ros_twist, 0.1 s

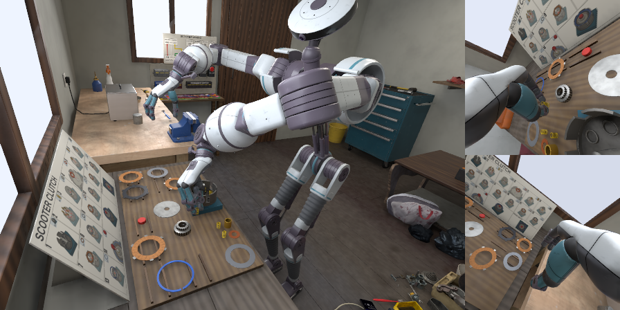R 600 -367 285, 0 1 -100, 100 0 0, 86, tips 22 5 153, 30 111 155, 6 112 154. L 650 105 102, -8 40 -91, -91 -40 -9, 0, tips 22 -44 153, 24 -73 154, 9 -55 80. Base. Camera 953 734 647, -51 -74 -44, -84 53 8

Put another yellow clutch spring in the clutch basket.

right_twist: {linear: {x: 0.000, y: 0.000, z: 0.000}, angular: {x: 0.00, y: 0.00, z: 0.00}}
right_gripper: {position: 0.086}
right_thumb: {thumb_x: 0.000, thumb_y: 0.000, thumb_z: 0.000}
right_index: {index_x: 0.000, index_y: 0.000, index_z: 0.000}
right_middle: {middle_x: 0.000, middle_y: 0.000, middle_z: 0.000}
left_twist: {linear: {x: -0.147, y: -0.143, z: 0.085}, angular: {x: 0.02, y: 0.02, z: 0.12}}
left_gripper: {position: 0.000}
left_thumb: {thumb_x: 0.000, thumb_y: 0.000, thumb_z: 0.000}
left_index: {index_x: 0.000, index_y: 0.000, index_z: 0.000}
left_middle: {middle_x: 0.000, middle_y: 0.000, middle_z: 0.000}
cmd_vel: {linear: {x: 0.000, y: 0.000}, angular: {z: 0.00}}
